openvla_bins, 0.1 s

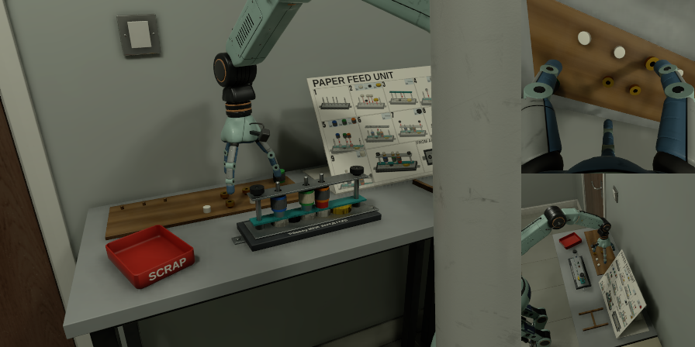R -38 6 886, 7 94 34, -99 12 -10, 141, tips 0 -79 148, 68 39 148, -68 39 148. Base. Camera 357, -7 -94 -34

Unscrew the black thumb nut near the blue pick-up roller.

128 128 128 128 128 128 255 128 128 128 128 128 128 128 128 128 128 128 128
